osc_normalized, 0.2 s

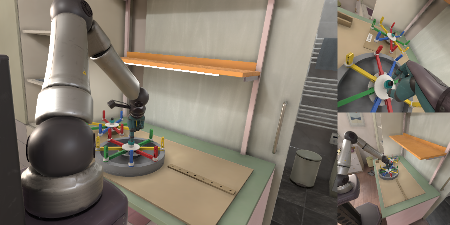R 553 222 112, 0 0 -100, 76 65 0, 17, tips 15 24 124, 15 70 126, 6 43 73, -10 40 65, -21 38 58. Base. Camera -179 -339 483, 86 45 -26, 48 -87 8

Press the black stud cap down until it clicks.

[0.004, -0.006, 0.057, -0.002, 0.002, 0.035, 0.64, 0.000, 0.000, 0.000, 0.000, 0.000, 0.000, 0.000, 0.000, 0.000, 0.000, 0.000, 0.000, 0.000, 0.000, 0.000, 0.000, 0.000, 0.000]
